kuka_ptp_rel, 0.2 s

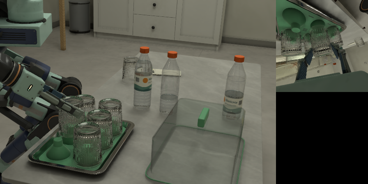R joints 117 77 51 77 -3 62 -112, 255 -487 567, 71 35 -61, -44 90 1, 71. Torso joints 83. Base. Camera 384 -1471 1005, 6 93 -37, 100 -5 4

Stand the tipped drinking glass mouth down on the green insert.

PTP_REL {A1 -0.77, A2 2.44, A3 -0.89, A4 -1.72, A5 -0.56, A6 -0.36, A7 -1.22}
GRIP(63.1)
